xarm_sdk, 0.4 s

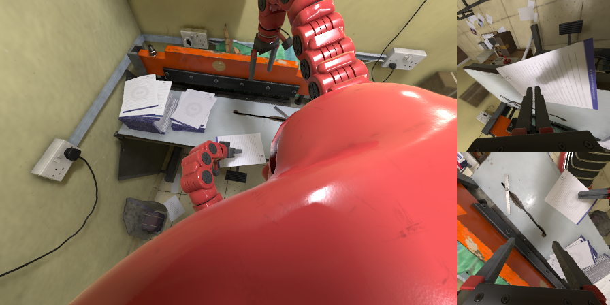R 540 -466 260, 0 0 -100, 0 100 0, 80. L 392 -267 36, 2 -67 -74, 75 50 -43, 4. Camera 134 -37 733, 36 -24 -90, -56 -83 0
right.set_servo_cartesian([539.8, -466.2, 259.6, 179.8, -0.1, -180.0])
right.set_gripper_position(850)
left.set_servo_cartesian([392.1, -266.9, 36.5, -149.8, 30.5, 140.3])
left.set_gripper_position(43)

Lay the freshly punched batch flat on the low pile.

right.set_servo_cartesian([539.7, -466.4, 259.6, 179.9, 0.0, -180.0])
left.set_servo_cartesian([375.3, -242.8, 39.3, -126.9, 28.1, 157.3])
left.set_gripper_position(149)
